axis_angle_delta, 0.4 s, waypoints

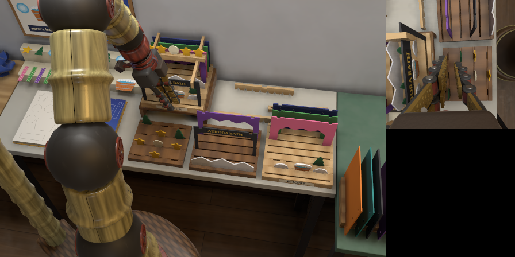R 447 309 164, 20 -20 -96, -84 -55 -6, 13. Base. Camera -62 -368 1172, 39 45 -81, 70 -71 -6

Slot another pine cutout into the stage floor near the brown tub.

position: -3.9 8.2 -3.8; rotation: -0.74 -0.67 0.01 1.0
base: 0.0 0.0 0.0
